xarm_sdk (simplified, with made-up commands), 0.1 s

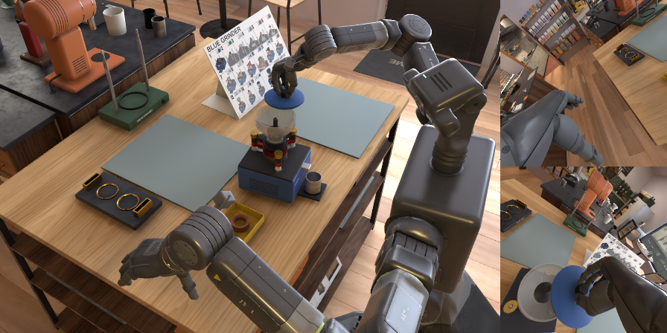R 486 -264 321, 0 0 -100, 95 -30 0, 14, tips 15 32 123, 22 62 125, 4 62 125, -13 57 122, -28 59 110. L 398 487 409, 0 0 -100, -100 0 0, 96, tips 15 12 123, 21 -106 124, 4 -106 125, -13 -107 122, -28 -104 102. Base. Camera 27 858 1142, 34 -65 -68, -90 -44 -2
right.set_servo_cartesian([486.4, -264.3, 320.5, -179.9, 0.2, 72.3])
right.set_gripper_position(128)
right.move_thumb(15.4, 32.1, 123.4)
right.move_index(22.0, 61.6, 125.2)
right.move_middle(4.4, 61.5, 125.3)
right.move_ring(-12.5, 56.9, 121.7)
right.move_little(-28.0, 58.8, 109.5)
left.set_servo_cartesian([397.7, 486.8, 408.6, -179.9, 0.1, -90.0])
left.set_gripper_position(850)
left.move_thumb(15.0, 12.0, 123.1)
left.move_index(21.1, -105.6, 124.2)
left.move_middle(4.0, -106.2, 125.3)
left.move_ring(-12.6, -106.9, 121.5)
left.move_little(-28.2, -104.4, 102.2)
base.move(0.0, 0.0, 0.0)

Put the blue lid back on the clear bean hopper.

right.set_servo_cartesian([490.6, -223.2, 325.8, -179.9, 0.3, 75.7])
right.set_gripper_position(4)
right.move_thumb(17.4, 54.9, 114.5)
right.move_index(20.6, 47.4, 120.0)
right.move_middle(4.7, 52.9, 121.6)
right.move_ring(-12.6, 57.6, 121.7)
left.set_servo_cartesian([398.0, 487.4, 408.4, -179.9, 0.1, -90.0])
base.move(0.0, 0.1, 0.0)
